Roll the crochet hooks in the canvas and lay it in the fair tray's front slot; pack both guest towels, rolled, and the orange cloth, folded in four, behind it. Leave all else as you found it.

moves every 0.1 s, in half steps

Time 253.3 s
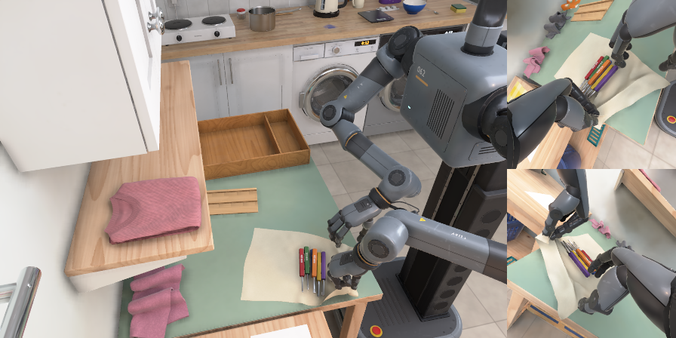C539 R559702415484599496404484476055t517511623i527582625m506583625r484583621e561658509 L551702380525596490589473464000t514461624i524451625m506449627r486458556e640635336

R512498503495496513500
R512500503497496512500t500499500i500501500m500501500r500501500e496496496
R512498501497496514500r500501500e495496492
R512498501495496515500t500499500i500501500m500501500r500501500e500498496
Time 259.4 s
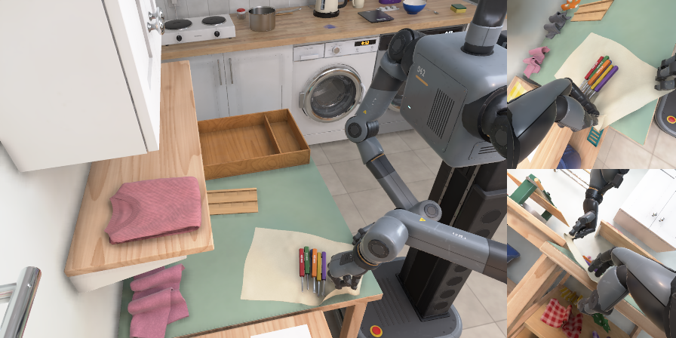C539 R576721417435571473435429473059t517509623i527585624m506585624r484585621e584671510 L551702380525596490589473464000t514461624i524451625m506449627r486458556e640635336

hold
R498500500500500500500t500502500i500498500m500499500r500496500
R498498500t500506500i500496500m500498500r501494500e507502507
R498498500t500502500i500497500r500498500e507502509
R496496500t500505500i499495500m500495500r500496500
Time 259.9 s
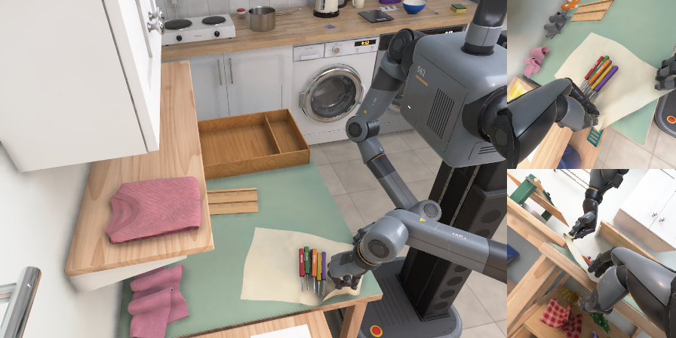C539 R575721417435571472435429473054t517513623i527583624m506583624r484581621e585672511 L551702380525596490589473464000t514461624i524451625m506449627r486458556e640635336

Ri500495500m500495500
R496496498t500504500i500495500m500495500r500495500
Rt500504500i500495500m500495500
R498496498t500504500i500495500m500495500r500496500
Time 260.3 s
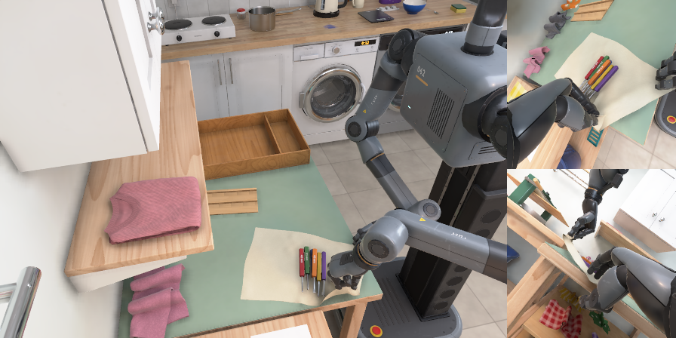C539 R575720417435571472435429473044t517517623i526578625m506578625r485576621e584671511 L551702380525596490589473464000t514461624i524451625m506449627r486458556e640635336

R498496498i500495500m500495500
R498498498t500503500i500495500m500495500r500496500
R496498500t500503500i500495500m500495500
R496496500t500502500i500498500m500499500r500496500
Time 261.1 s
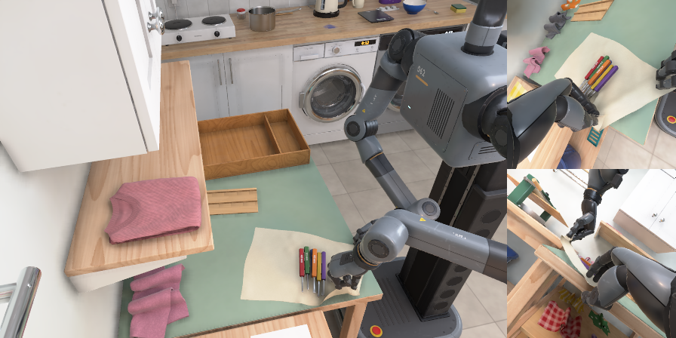C539 R573719417435571473435429473027t517525623i526569625m506570625r486567621e583671511 L551702380525596490589473464000t514461624i524451625m506449627r486458556e640635336

R498496498i500495500m500494500
R498496498t500503500i500495500m500494500r500496500
R498498500t500503501i500495500m500494500r500497500
R498498500i499494500m500493500r500496500
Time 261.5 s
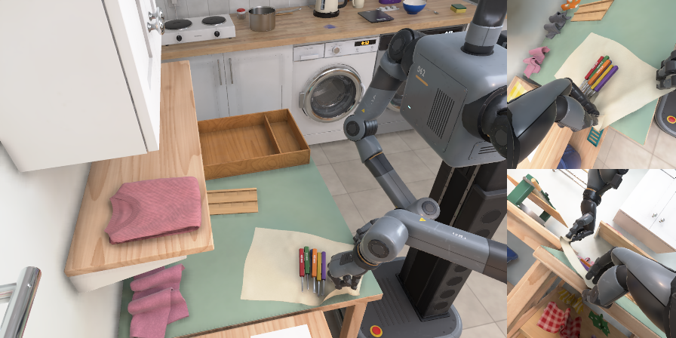C539 R573718416435571472435429473019t517529624i525564625m506565626r486562621e583671511 L551702380525596490589473464000t514461624i524451625m506449627r486458556e640635336

R498498498t500504500m500494499
R496498498t500506500i499494500m500493499r500496500
Rt500506500
R498498500t500505500i499494499m500493499r500495500
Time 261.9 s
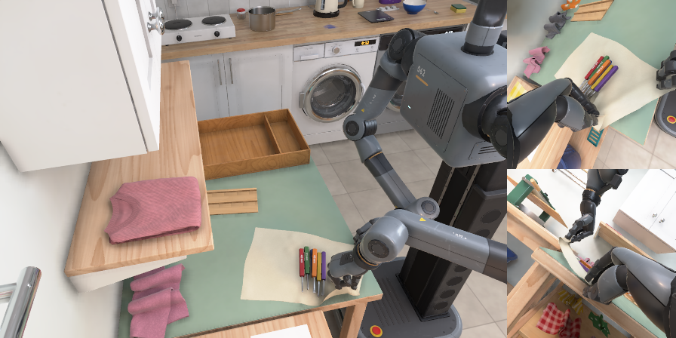C539 R572717416435571472435429473008t517535624i525559625m506560626r486558621e582671511 L551702380525596490589473464000t514461624i524451625m506449627r486458556e640635336

R498498500t500506500i499492499m500492499r500495500
R496500498t500506500m500493499r500495500
R498502500t500506500i499493500m500492499r500495500
Rt500503500i499494499m500498499r500495500
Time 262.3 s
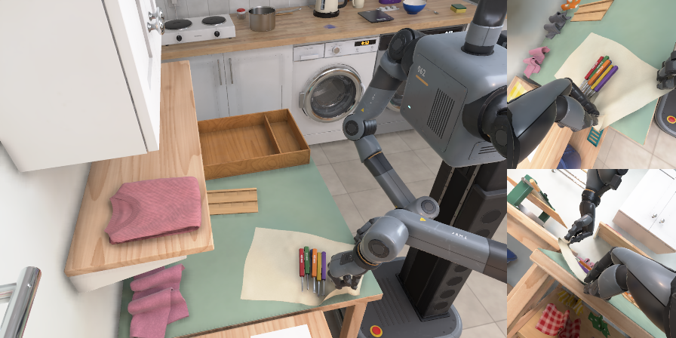C539 R572716416435571472435429473000t517539625i524554626m506556627r487552621e582671512 L551702380525596489589473464000t514461624i524451625m506449627r486458556e640635336

Rt500509497i499493498m500494497r500495500
Rt500510496i499492497m500493497
hold
Rt501510497
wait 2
R500502502
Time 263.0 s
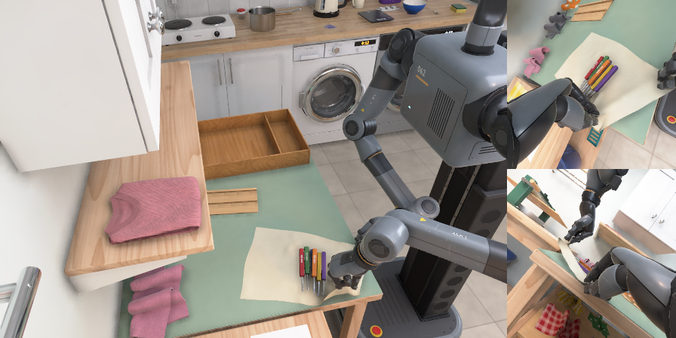C539 R572716416435571473435429473000t517539624i524554626m506555626r487550622e582671511 L551702380525596490589473464000t514461624i524451625m506449627r486458556e640635336

R502500502
R502498502r500497499
R502498502t501512496i499491497
R502498500t501513496
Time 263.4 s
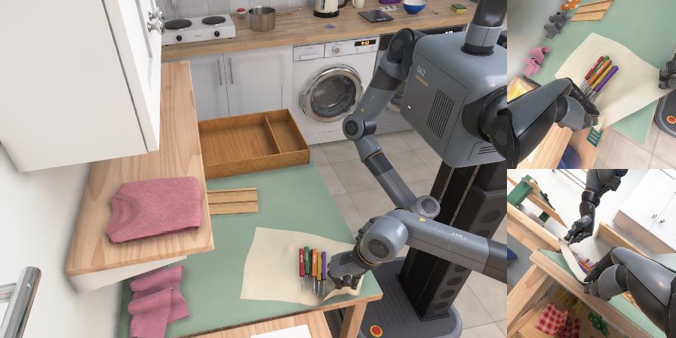C539 R572715416435571473435429473000t517539624i524554626m506554626r487547621e582671512 L551702380525596490589473464000t514461624i524451625m506449627r486458556e640635336

Rt501514496i499490497m500494497
Rt501515495
Rt502516495i499489496
Rt502517494i499489496m500493497r500499499
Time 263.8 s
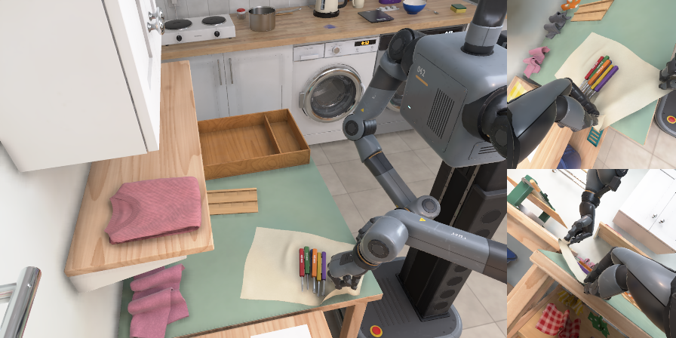C539 R572715416435571473435429473000t517539625i524553626m506554626r487547621e582671512 L551702380525596490589473464000t514461624i524451625m506449627r486458556e640635336

Rt502518494i499488496
Rt502519493m500492496
Rt502521492i499487495
Rt503522492i499487495m500491496
Rt503523491i499487495
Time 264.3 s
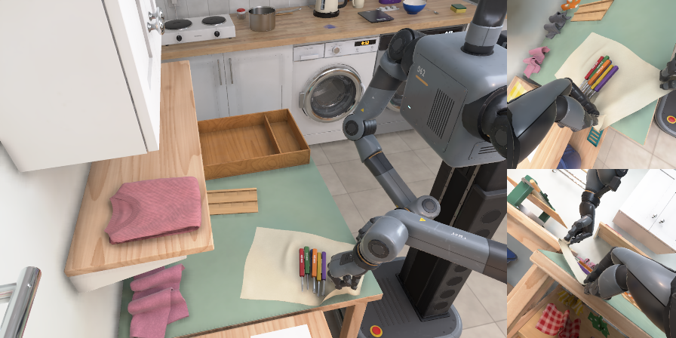C539 R572715416435571472435429473000t515539625i524550625m506553626r488546620e582671512 L551702380525596490589473464000t514461624i524451625m506449627r486458556e640635336

Rt503524491
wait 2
R498498502
R498494502502502498500
R498490502502502496500
R498486502503502494500
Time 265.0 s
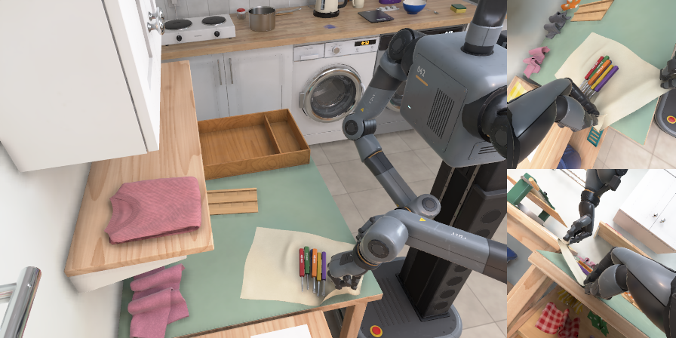C539 R572714416436572473433431473000t515539625i524550625m506553626r488546620e582671512 L551702380525596490589473464000t514461624i524451625m506449627r486458556e640635336

R494484503503504494500 L498498500
R494482503503504492500
R494482503503504490500 L500498498
R492484505503504490500 L500498498
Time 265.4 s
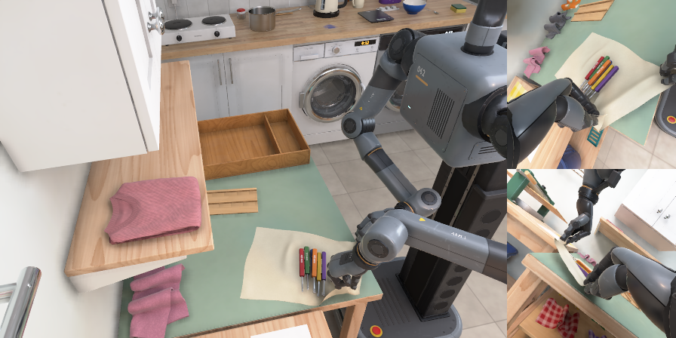C539 R571710417440577477428436473000t515539624i524550625m506553626r488546620e581670514 L551702380525596490589473464000t514461624i524451625m506449627r486458556e640635336

R490488505505504489500
R488492505505504489500 L498498500
R488492505503504490500e492496505
R488492505503504488500m500491496 L498500500500498500500
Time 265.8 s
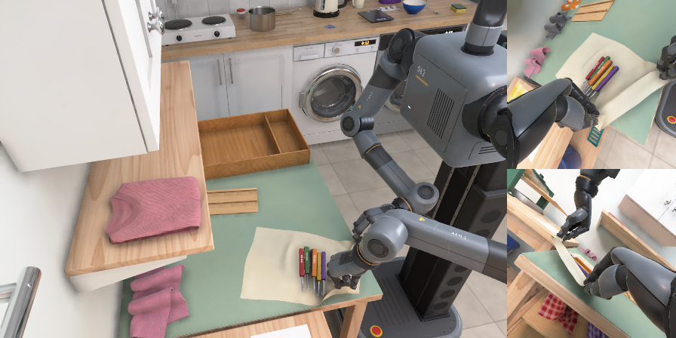C539 R569708418446582481422443473000t515539624i524549625m506553626r488546620e580670516 L551701380525596490589473464000t514461624i524451625m506449627r486458556e640634336

R488492505503504488500
R488492505503504488500 L500498498
R488490505503504490500
R488492505505504489500 L498498498
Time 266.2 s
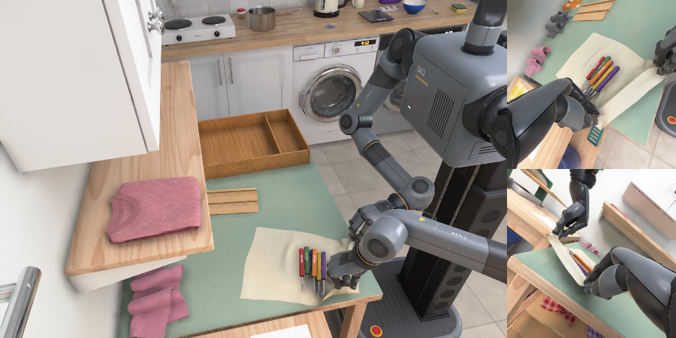C539 R567707419453587484417450474000t515539624i524549625m506553626r488546620e580669518 L551701379525596490590473465000t514461624i524451625m506449627r486458556e640634336

R489492507505506487500
R489492507503506488500
R488492505503504490500 L500498500
R488492505505504489500
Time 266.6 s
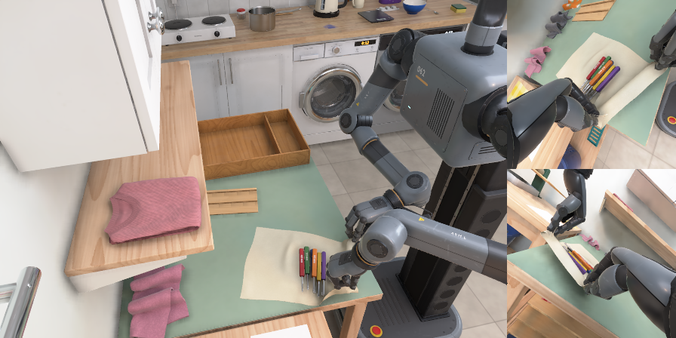C539 R564705420461591488412459476000t515540624i524549625m506553626r488546620e580669519 L550701380525596490590473465000t514461624i524451625m506449627r486458556e640635336

R489492507505504487500 L498498498
R489492507503504488500 L498498498
R488492505503504490500 L498498498
R488492505503504490500e494498499
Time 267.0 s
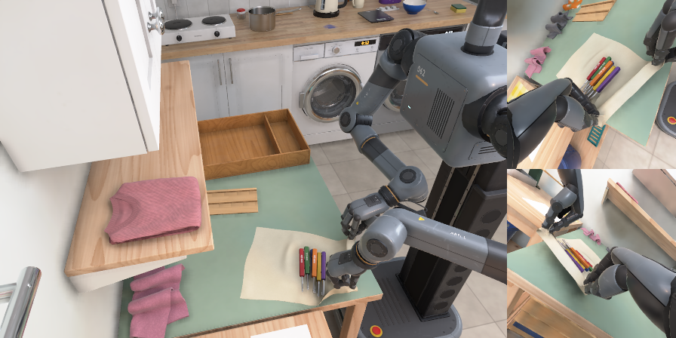C539 R562704422469595491408468478000t515540624i524549625m506553626r488546620e580669519 L550701380525596490590473465000t514461624i524451625m506449627r486458556e639635336

R489492507505504487500
R489494507505504487500 L498498496500498498500
R489494507503506490500
R490494505503504492500
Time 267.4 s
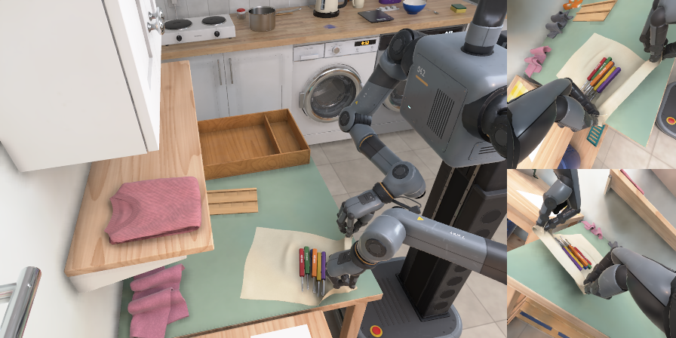C539 R560702423478597494405477480000t515540624i524549625m506553626r488546620e580669519 L550700380526596491590472465000t514461624i524451625m506449627r486458556e639635336

R492494505503504494500
R494496505503502494500 L500498496
R494498505504502496500
R497498506502502498500
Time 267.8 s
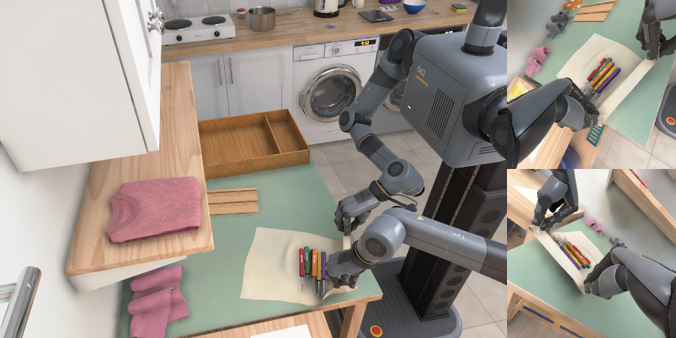C539 R559701423482598496404482481000t515540624i524549625m506553626r488546620e580669519 L550700380526596491590473465000t514461624i524451625m506449627r486458556e639635336

hold
hold
hold
R498500502502502498500
R496500500 L497500494
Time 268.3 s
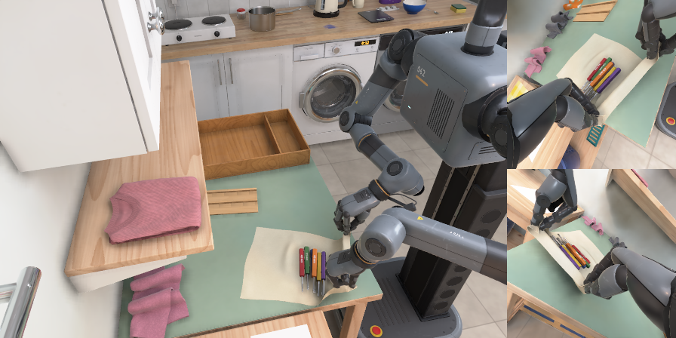C539 R558701423484599496403483482000t515540624i524549625m506553626r488546620e580669519 L550700380526596491590473465000t514461624i524451625m506449627r486458556e639635336

R492498501502500496500 L496498496
R490496499500500496500 L494496497496500500500
R490496499499500494500 L492496497
R488494497499502492500 L490496499
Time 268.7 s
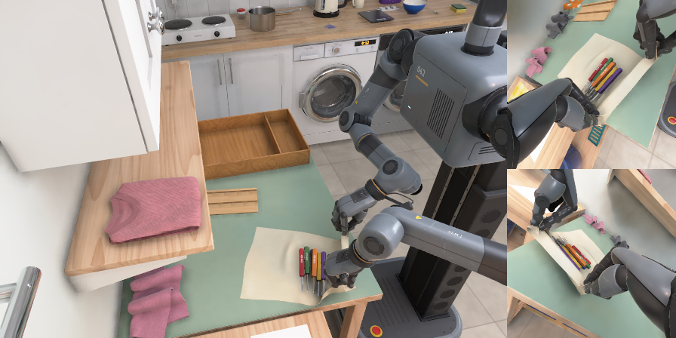C539 R557700423487599496403487481000t515540624i524549625m506553626r488546620e579669518 L548700380526596489590472465000t514461624i524451625m506449627r486458556e638635336

R486492497499502492500 L490494499
R484492498499500490500 L490492499
R484492500499500490500 L488492501
R484492502499500490500 L488492501
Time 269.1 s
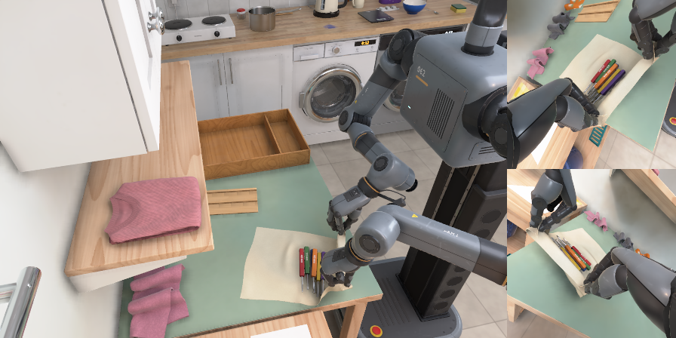C539 R554699422495600495402494482000t515540624i524549625m506553626r488546620e579669518 L546698380526596489590472465000t514461624i524451625m506449627r486458556e635636336

R486492501499500490500 L488492501
R486490501499500490500e490494501 L488490501
R486490501499500490500 L488492501
R486492503499500490500 L488492501
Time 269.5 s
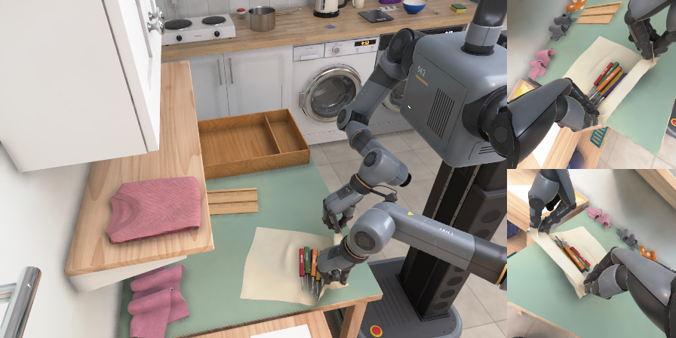C539 R551697422502600495402501482000t515540624i524549625m506553626r488546620e577668518 L544696380526596489590472465000t514461624i524451625m506449627r486458556e633636336

R486492503499500490500i499488495 L488492501
R486492503499500488500 L490492501
R486492503497500488500 L490492501
R488492503497500490500 L488492501
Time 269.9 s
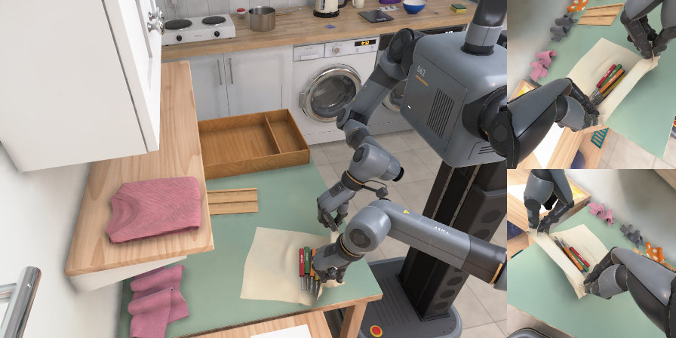C539 R548695423511599493402509482000t515540624i524549624m506553626r488546620e577668518 L541695380526596489590472466000t514461624i524451625m506449627r486458556e631637336

R486492503499500490500 L488494503
R486492503499500490500 L488494503500500496500
R484492502499500490500 L486492501
R484492502499502490500 L486492501500500496500
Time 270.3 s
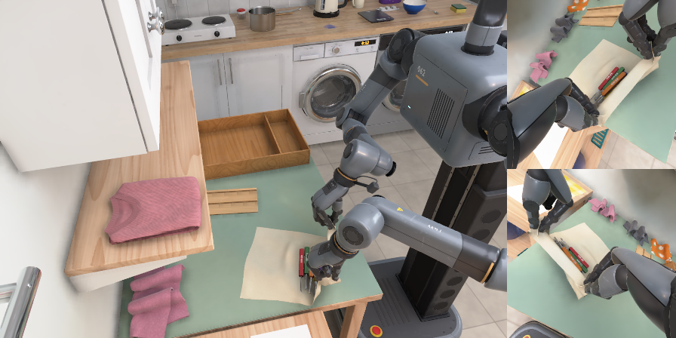C539 R545693423518598492403517481000t515540624i524549624m506553626r488546620e576667518 L538693381527596489589471466000t514461624i524451625m506449627r486458556e627637337

R486494503499502490500 L488494501500500496500
R486494503499500490500 L488494501498500496500
R488494503499500490500 L490494501
R488494503499500492500 L490494501500500498500
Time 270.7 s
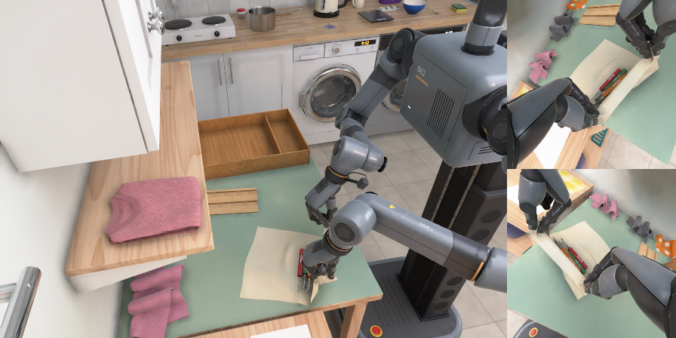C539 R542692424526596491405524482000t515540624i524549624m506553626r488546620e575667517 L536692381530595488588468466000t514461624i524451625m506449627r486458556e623638337

R490496503499500494500 L492496501
R492498501499500494500 L494496501500500498500
R494498501 L494498501500500498500
R496496502500500498500 L496498500
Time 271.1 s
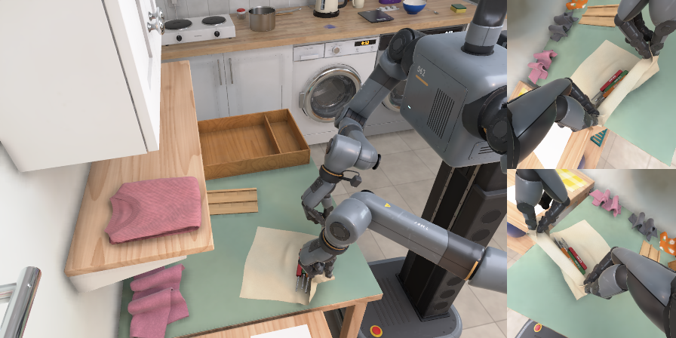C539 R541691424530595490406528482000t515541624i524549624m506553626r488546620e575667516 L534691382532594488588466466000t514461624i524451625m506449627r486458556e621638338

R498498502500500498500
hold
hold
hold
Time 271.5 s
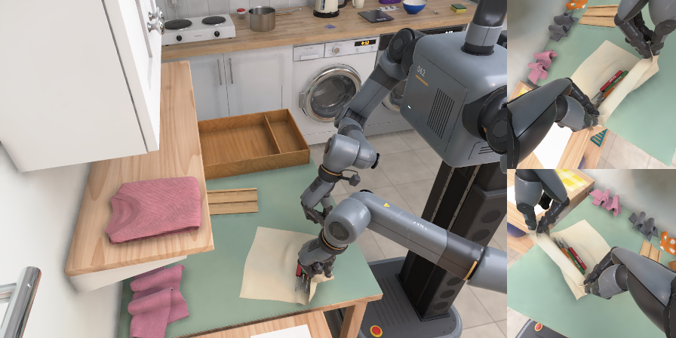C539 R540691424531595490406529481000t515541624i524549624m506553626r488546620e575667516 L534691382532594489588466466000t514461624i524451625m506449627r486458556e620638338

hold
R498500500500500498500 L496500500500500498500
R494500501 L494500501500500496500
R490500501500500496500 L490500501500500496500
